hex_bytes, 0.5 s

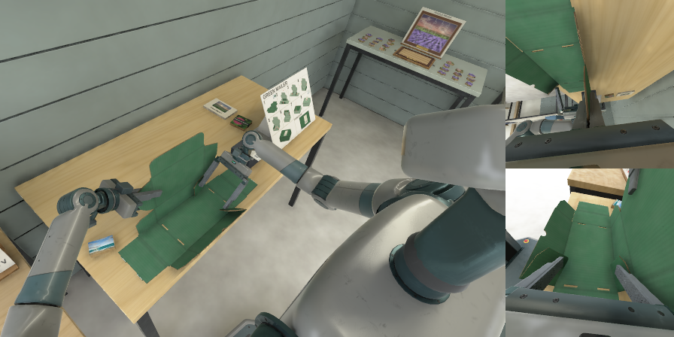R -28 856 641, -49 70 -51, -75 -4 66, 127. L -215 753 553, 51 58 64, -78 -1 62, 2. Base. Camera 910, 11 73 68, 99 -14 0

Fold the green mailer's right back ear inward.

5CF82C56F89C7807ED52F800800800800800800FFF800800800
